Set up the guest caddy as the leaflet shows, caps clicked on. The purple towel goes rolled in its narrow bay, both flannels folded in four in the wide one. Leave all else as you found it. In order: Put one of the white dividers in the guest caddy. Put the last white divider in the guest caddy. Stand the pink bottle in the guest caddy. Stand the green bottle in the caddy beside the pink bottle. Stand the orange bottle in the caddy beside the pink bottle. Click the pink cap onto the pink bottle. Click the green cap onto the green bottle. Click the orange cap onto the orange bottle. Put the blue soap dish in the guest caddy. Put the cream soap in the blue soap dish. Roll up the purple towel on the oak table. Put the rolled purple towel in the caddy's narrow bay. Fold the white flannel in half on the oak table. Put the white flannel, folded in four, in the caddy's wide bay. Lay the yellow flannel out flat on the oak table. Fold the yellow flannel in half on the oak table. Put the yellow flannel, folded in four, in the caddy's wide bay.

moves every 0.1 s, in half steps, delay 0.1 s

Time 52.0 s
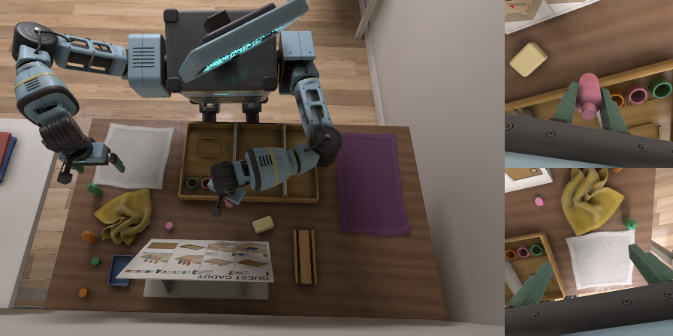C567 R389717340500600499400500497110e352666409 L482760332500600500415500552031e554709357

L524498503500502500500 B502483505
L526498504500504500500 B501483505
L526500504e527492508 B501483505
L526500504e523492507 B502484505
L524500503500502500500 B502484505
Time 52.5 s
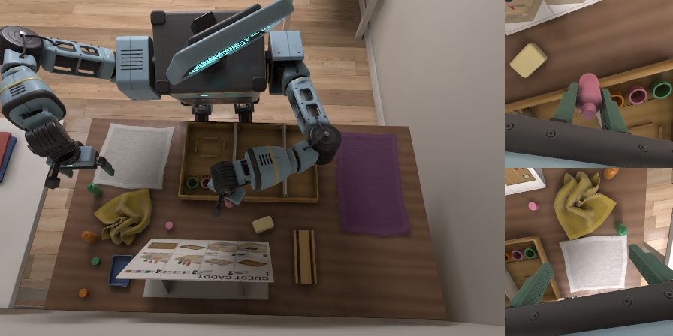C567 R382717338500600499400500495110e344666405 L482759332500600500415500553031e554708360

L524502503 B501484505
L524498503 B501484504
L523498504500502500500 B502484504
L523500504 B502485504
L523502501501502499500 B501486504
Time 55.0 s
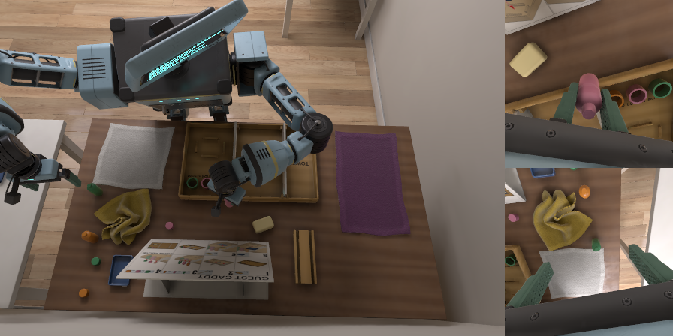C567 R361717328500600499401500489110e320666394 L481760332500600500415500553031e549710369

hold
hold
L491500510500502500500
L479500521500504500500
L461502538500508500500
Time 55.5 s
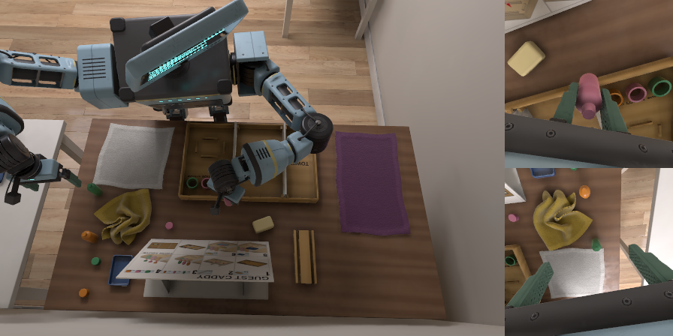C567 R361717328500600499401500489110e320666394 L480760334500600500416500554031e549710369

L448504553500512500500
L440504562500512500500
L436504563501514501500
L438510560501514501500e462498480
L447520554500512500500e461498481
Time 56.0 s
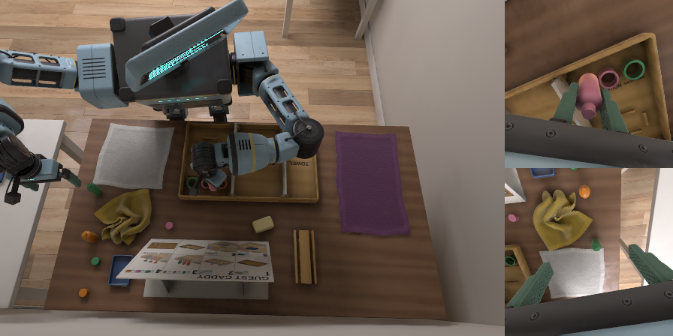C567 R361717328500600499401500489110e320666394 L463761351500600500423500564031e540710363

L468532533
L488542513
L499536504
L500522500
hold
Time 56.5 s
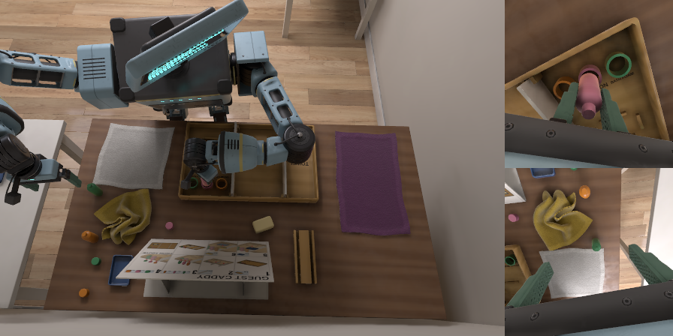C567 R361717328500600499401500489110e320666394 L459769355500600500425500566031e536713362

L500502500
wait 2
L500502500
L499504501
L499508501499500501500
L499510501
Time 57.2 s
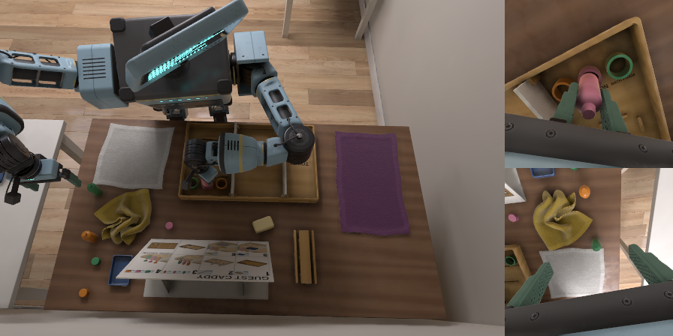C567 R361717328500600499401500489110e320666394 L459771355500600500425500566031e536715361

L500510500
L500510500
L500510500
hold
L500502500
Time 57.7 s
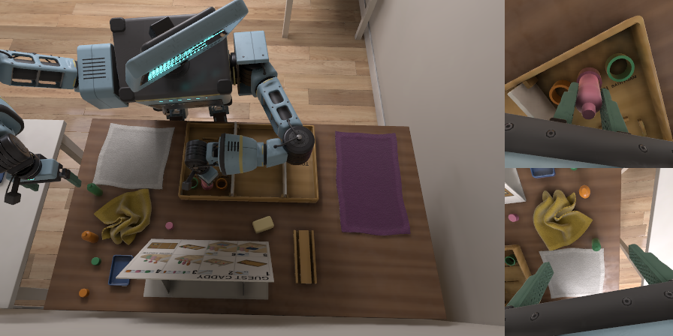C567 R361717328500600499401500489110e320666394 L459774356499600499425500566031e536716362

hold
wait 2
L500502500
L500504500
L500510500
L500514500
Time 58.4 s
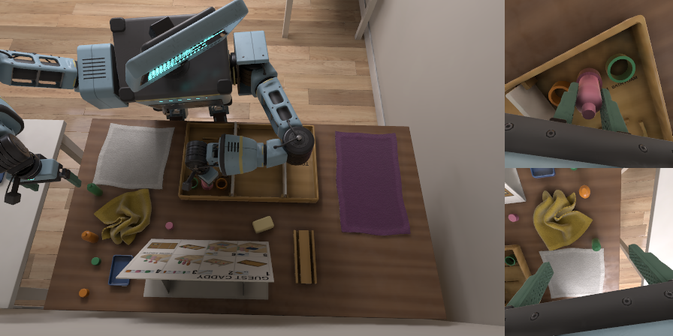C567 R361717328500600499401500489110e320666394 L459775356499600499425500566031e536717361

L499514499
L499512499
L500510500
L500508500
hold
hold
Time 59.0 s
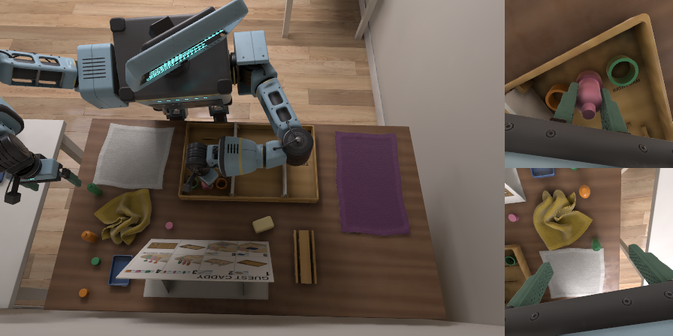C567 R361717328500600499401500489110e320666394 L459777356499600499425500566031e536719361

L500506500500500500521
L500504500
L500500500
hold
hold
L500498500
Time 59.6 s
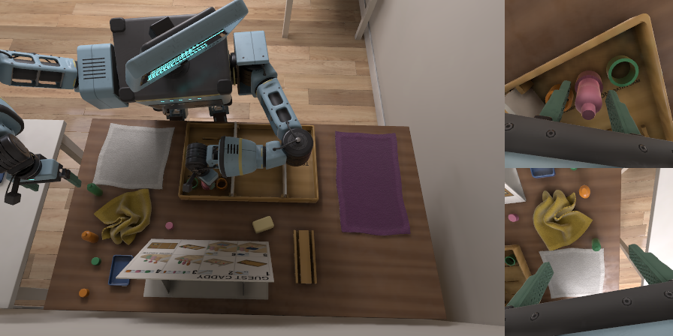C567 R361717328500600499401500489110e320666394 L459778356500600500425500566052e536719361

hold
hold
L500490500
L500478500
L500462500
L500446500
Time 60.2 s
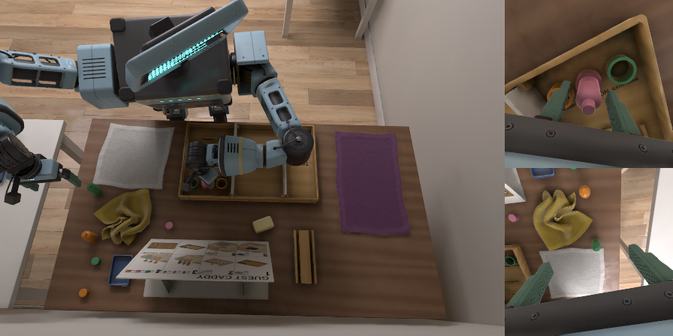C567 R361717328500600499401500489110e320666394 L459774356500600500425500566052e536716361

L500436500e503460503
L506438500e506460505
L527446497501496501500e522470514
L550460491501492501500
L570474487500488500500
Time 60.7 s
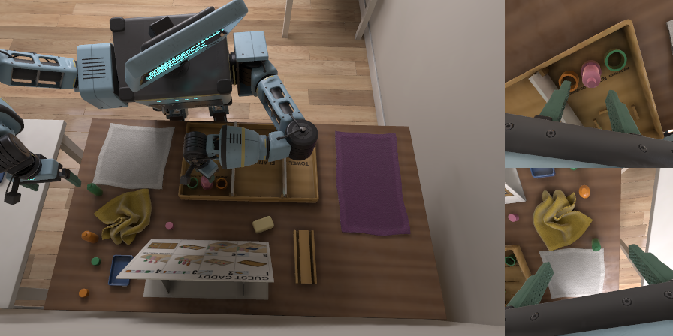C567 R361717328500600499401500489110e320666394 L461759355499600500424500565052e539709363

L581488487501486499500
L584492486501486499500
L586494485500486500500
L586494485500486500500e563500553
L586494485500486500500e559500555
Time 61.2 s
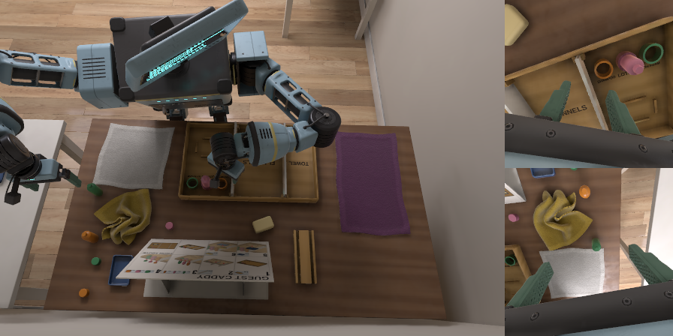C567 R361717328500600499401500489110e320666394 L483755351499600500417500555052e557709375

L584494486501486499500e550502552
L584492486501486499500
L586492485500486500500
L584496486500486500500
L586494485500486497500
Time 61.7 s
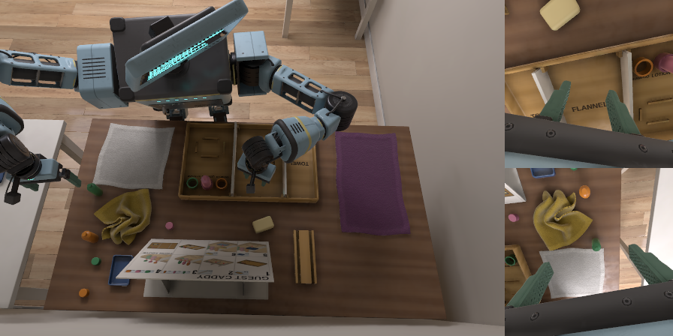C567 R361717328500600499401500489110e320666394 L509753347499600500409499542052e573710393

L586492485500486497500
L581492487500486500500
L574494488500488500500e519498536
L556496491500492500500
L535496494500494500500
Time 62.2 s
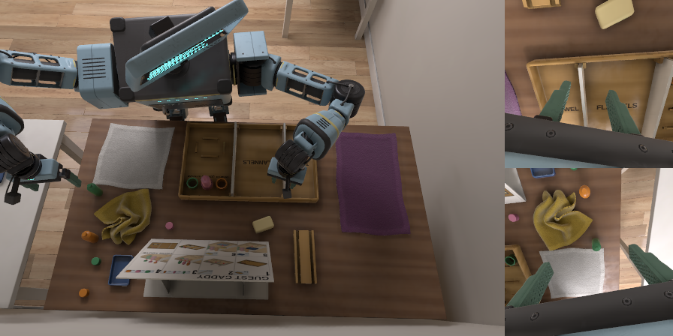C567 R361717328500600499401500489110e320666394 L531751343499600500405499531052e578711403

L515500498
hold
hold
hold
R497500500
R493500502500502500500
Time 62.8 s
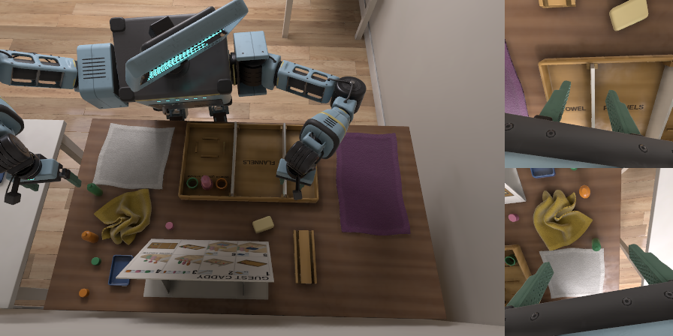C567 R361717328500600499401500489110e320666394 L534751343499600500404499529052e579711404

R485500505499504501500
R478500507499504501500
R471502509499506501500e487504521
R464504514499508501500e486504528
R459504517499510501500e482508529
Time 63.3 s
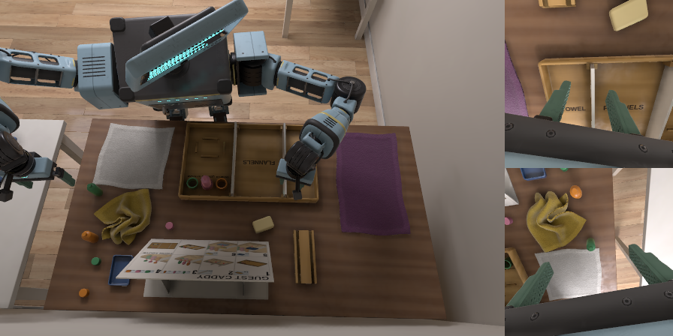C567 R354718331498600498400498495110e316667399 L534751343499600500404499529052e579711404

R454506518499510501500e478512531
R452510521500510500500e477514535
R449514524499512499500e474520538
R449518527499512499500e473526540
R451522528501510499500e472530537
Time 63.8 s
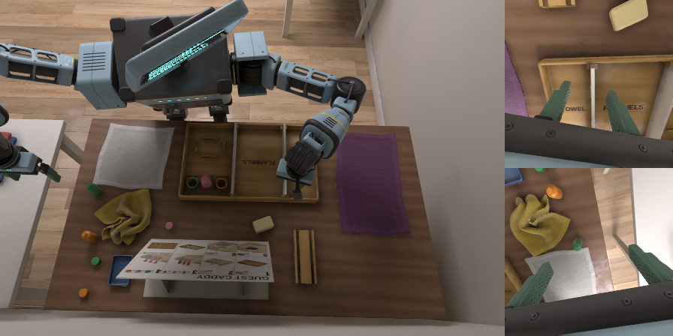C567 R342720336499600497400499504110e311671406 L534751343499600500404499529052e579711404

R455528530501510499500e472534534
R459534531503508497500e471538536
R465538530501506496500e474542533
R472542529502506494500e475546528
R482546527502504494500e477550523
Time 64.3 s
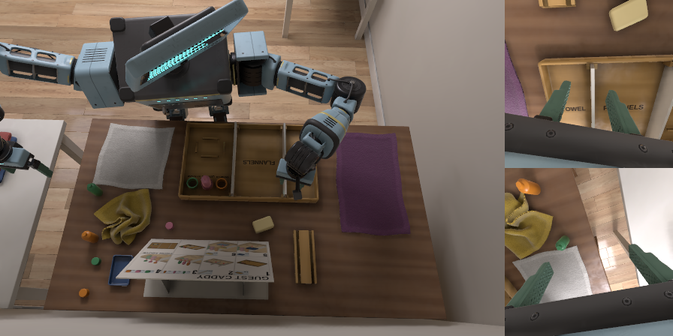C567 R329731345503600498401503513110e301684418 L534751343499600500404499529052e579711404

R490548523504500496500e478554515
R498548520504498496500e479556511
R508550515502496494500e483554504
R516550512502494494500e486558495
R522546509502492494500e489556488
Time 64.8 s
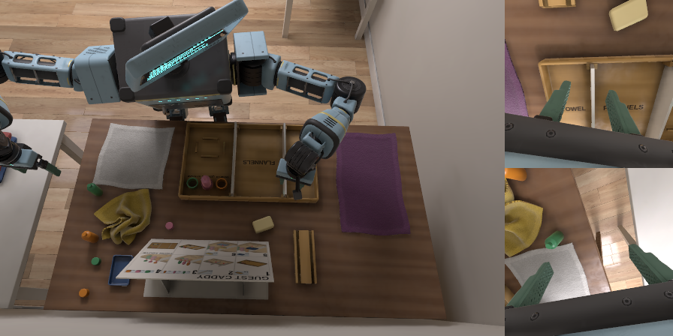C567 R329744350508600501401508511110e296700420 L534751343499600500404499529052e579711404

R529544504504488496500e491552484
R534540501503486497500e494548476
R538536499501486499500e497542473
R540530498500484500500e498540469
R539526495499484501500e502534467
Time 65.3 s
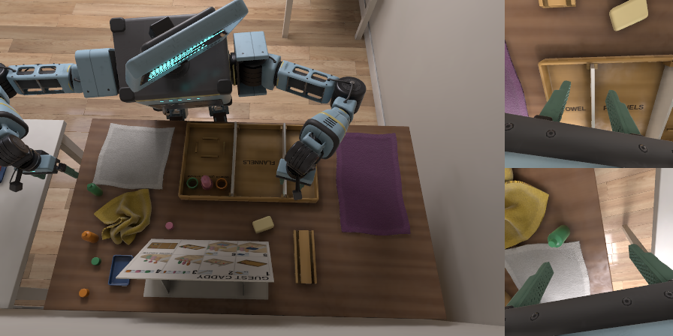C567 R338754350511599504401511500110e295710416 L534751343499600500404499529052e579711404

R541522493499482501500
R539518495499482501500
R538514493497484503500
R534512495496484504500e505514467
R532508497498484506500
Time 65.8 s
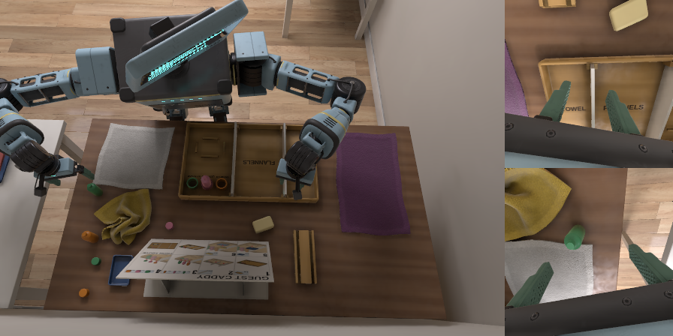C567 R349760349507600503402507482110e296719404 L534751343500600500404500529052e579711404

R528506495498486506500
R524506497498488506500
R520502496496490504500e504496480
R517502496497492503500e503476484
R513500498497492503500e503480487
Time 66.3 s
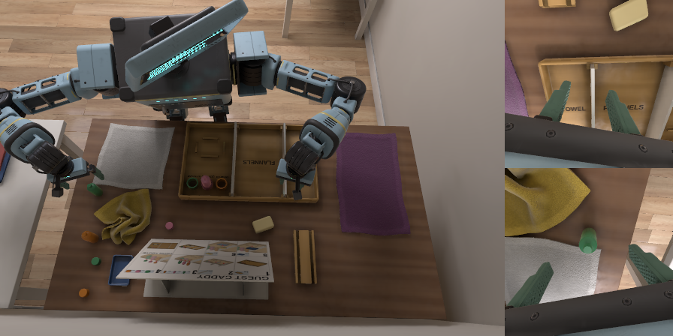C567 R356761347502600501404502472110e298720397 L534751343500600500404500529052e579711404

R510500498497494503500e504492490
R506500500
R503500500500498500500
hold
hold
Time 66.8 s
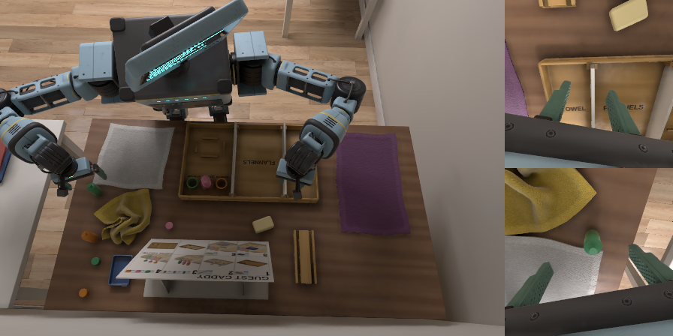C567 R357761347500600500405500468110e299719396 L534751343499600500404499529052e579711404

R499506499500500500460
R494514498500500500460
R493524496500500500461
R493534496
R494542498
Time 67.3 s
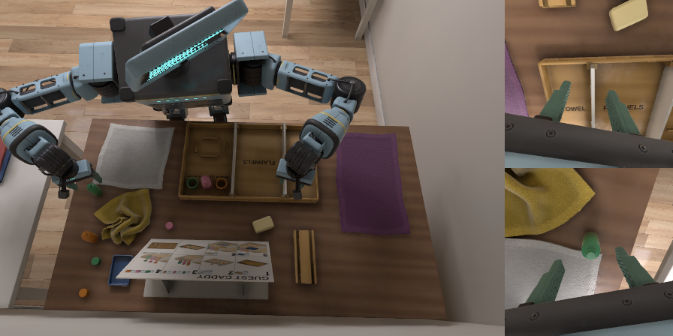C567 R356766347500600500405500468068e299719397 L534751343499600500404499529052e579711404

R497544500
R499544501
R500540500
R500528500
R500518500
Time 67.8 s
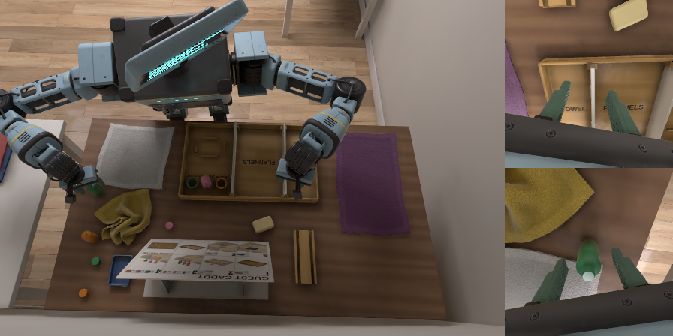C567 R355778346500600500405500468065e298722398 L534751343499600500404499529052e579711404

hold
hold
hold
R501500501500500500460
R500500500500500500460
R500500500500500500460
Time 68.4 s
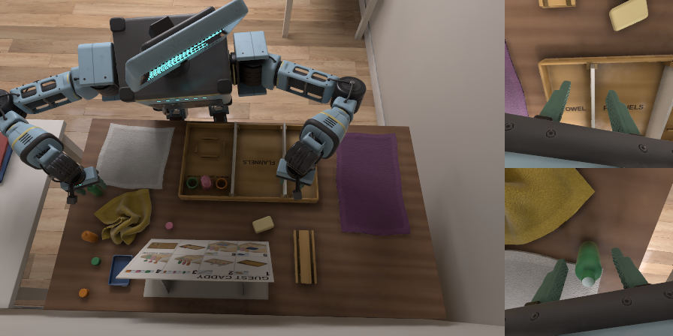C567 R355779346500600500405500468063e298722398 L534751343499600500404499529052e579711404

R500500500500500500460
R500500500500500500467
hold
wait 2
R500490500
R500476500
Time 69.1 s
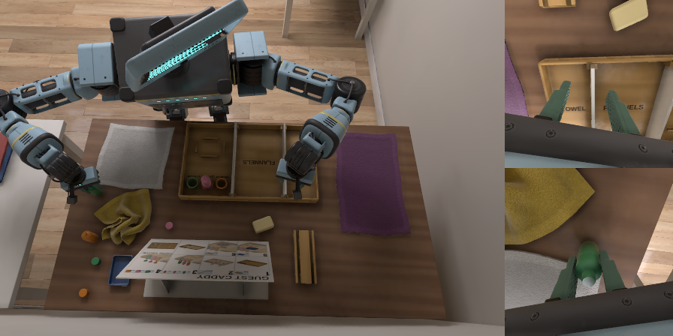C567 R355778346500600500405500468031e298722398 L534751343499600500404499529052e579711404

R500454500
R506438500
R526440501500494500500
R548448503500488500500
R570470506501484501500e529496435
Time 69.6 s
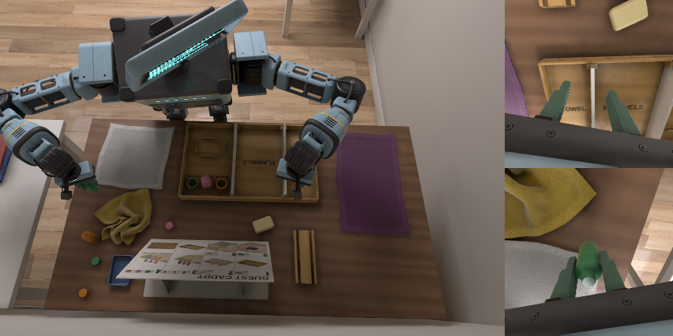C567 R358766347500600500406500467031e299720396 L534751343500600500404500529052e579711404

R584490508501482501500
R588500509500480500500
R590502510500480500500
R591500509500480500500
R591498509500480500500e560504423
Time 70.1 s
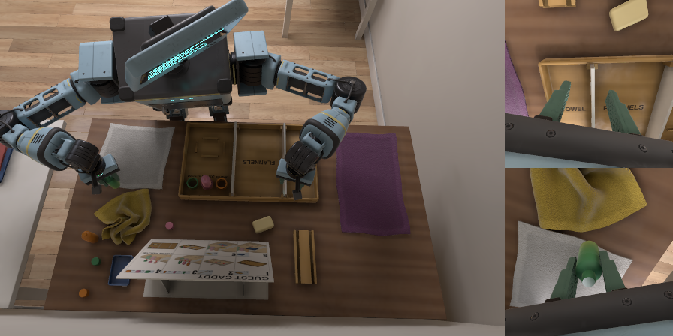C567 R383762349499600500414499449031e314722371 L534751343500600500404500529052e579711404

R588500509500480500500e566500428
R590500507501480499500e577502432
R590498507500480497500
R588498509499478499500
R590500507500478500500
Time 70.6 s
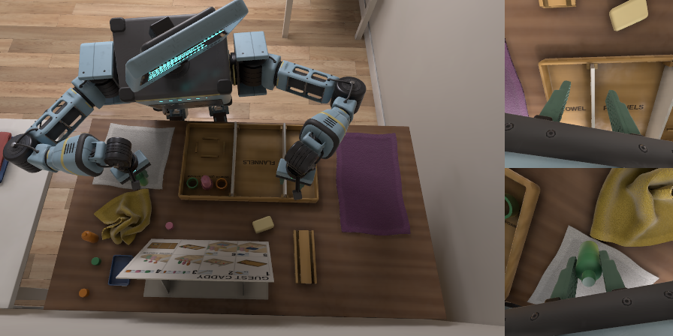C567 R406762351500600500424500435031e331723355 L534751343500600500404500529052e579711404

R590500507500480500500
R591500509500480500500e587480462
R588500509499480499500e585466471
R591502509499480499500e591478476
R586508509501482499500e583496482 L500500500
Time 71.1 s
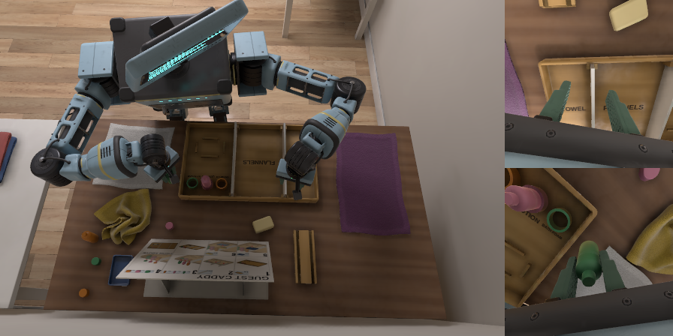C567 R431762354499600500439500421031e356719344 L534751343500600500404500529052e579711404

R557522505501486499500
R530532502499492499500
R510532501
R503522500
R500510500
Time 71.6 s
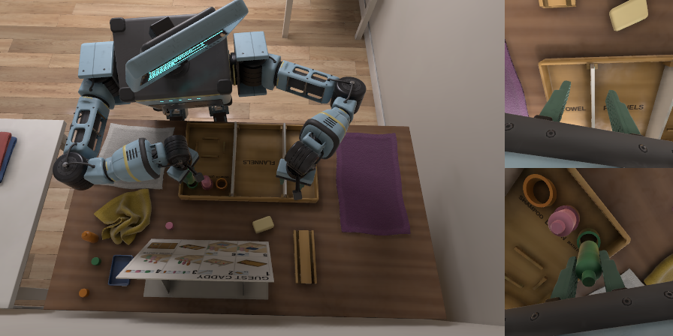C567 R445769355500600500448500415031e370722342 L534751343500600500404500529052e579711404

hold
hold
R501500499
R503502497
R505502497
R507502495499500499500
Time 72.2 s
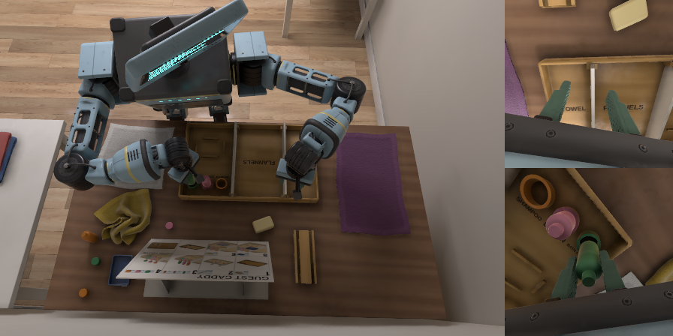C567 R445770355500600500448500415031e370722341 L534751343499600500404499529052e579711404

R503504497
R500506500
R500508500
R500510500
R500510500
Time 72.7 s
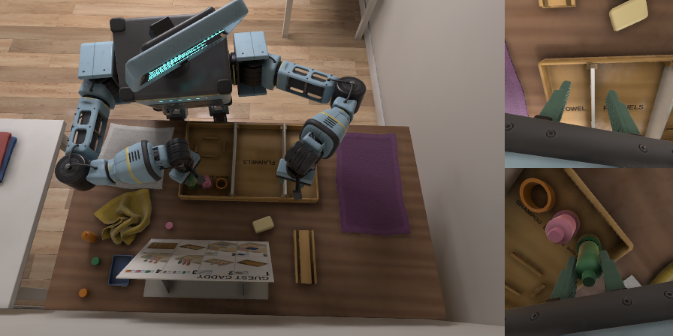C567 R446772354500600499447500415031e370724342 L534751343499600500404499529052e579711404

R500506500
R500502500
hold
hold
R500502500
R500506500
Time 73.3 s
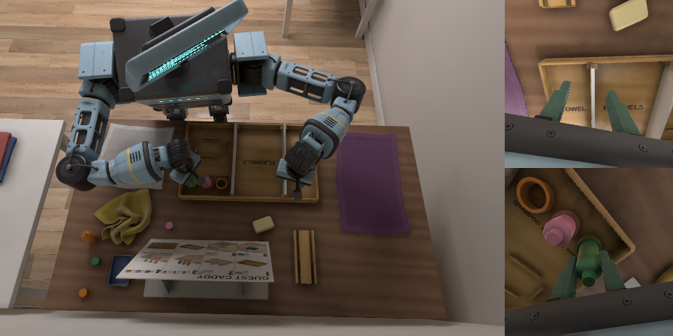C567 R446773354500600499447500415031e370724342 L534751343499600500404499529052e579711404

R500510500
R500512500
R500512500
R500514500
R500510500
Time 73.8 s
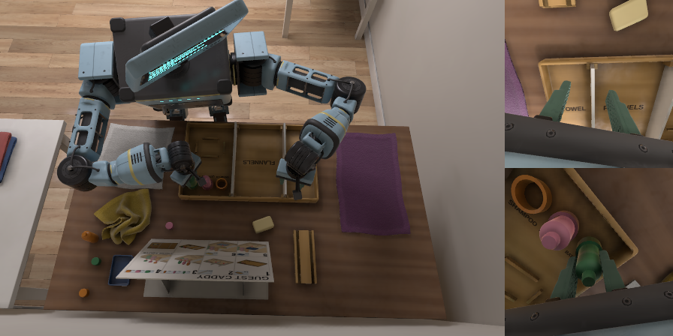C567 R446776354500600499447499415031e370726342 L534751343499600500404499529052e579711404

R500506500
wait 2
R500504500500500500517
hold
R500502500
R500496500
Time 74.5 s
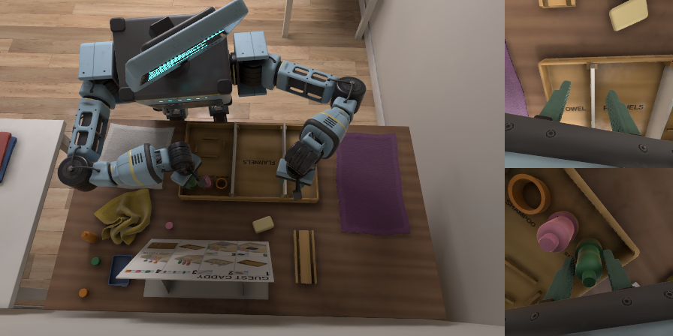C567 R446777354500600499447500415048e370727342 L534751343499600500404499529052e579711404

hold
hold
hold
R500490500
R500478500
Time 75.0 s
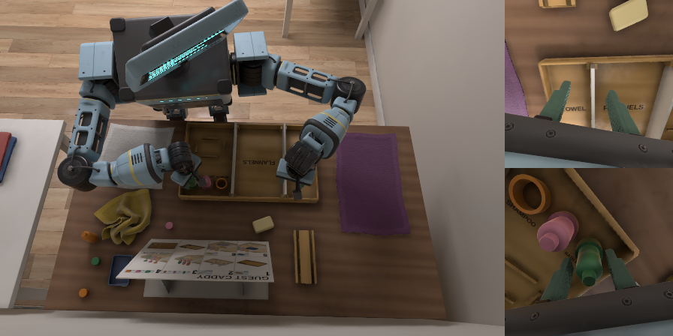C567 R446776354500600499447500415048e370726342 L534751343499600500404499529052e579711404

R500462500
R500448500
R499438499
R491438495500502500516e494460500
R471450482500508500500e468466503
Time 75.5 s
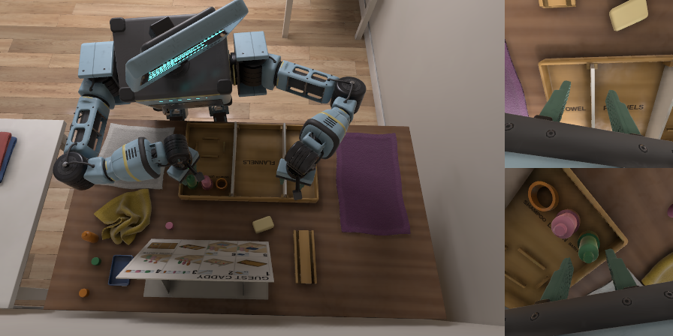C567 R445762354501600499447500415053e370718341 L534751343499600500404499529052e579711404

R448468468500514500500
R431486460501518501500
R427496456501520501500
R425500455500520500500
R425500455500520500500
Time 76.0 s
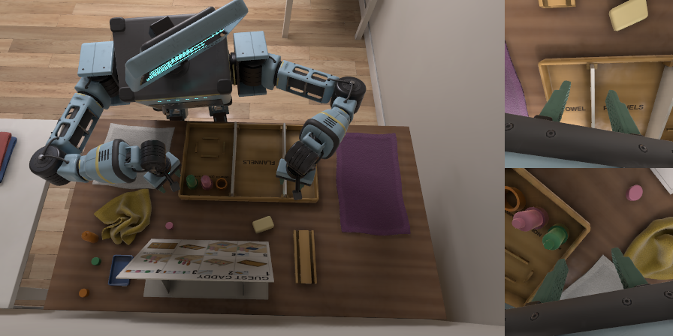C567 R429757344500600500435500424064e356716344 L534751343499600500404499529052e579711404

R425500455500520500500
R425500455500520500500
R425500455500520500500
R427500456500520500500e447498530
R425500455501520501500e452492530
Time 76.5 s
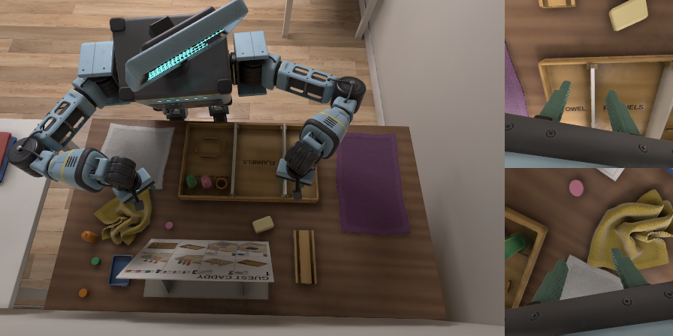C567 R406757330501600500421501439064e334718353 L534751343499600500404499529052e579711404

R427500456500518503500
R425500455499518501500
R425502455500520500500
R427500456500520500500
R425500455499520501500
